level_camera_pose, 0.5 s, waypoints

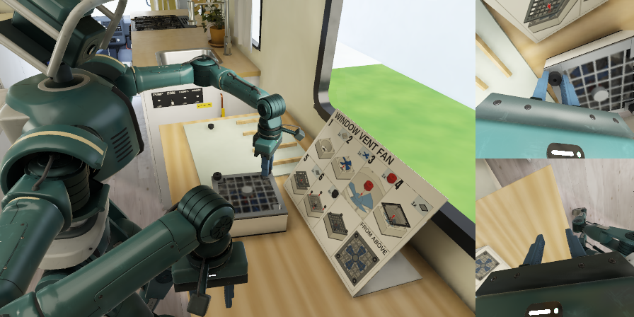R -43 514 323, 0 100 2, -99 0 -15, 43. L 90 588 806, 0 100 0, -42 0 -91, 24. Base. Camera 1543, 0 56 83, 100 0 0
R489629331500600502401500485043 L523647452500600500458500409024 B500500500

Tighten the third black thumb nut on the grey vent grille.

L523647452500600500439500420039
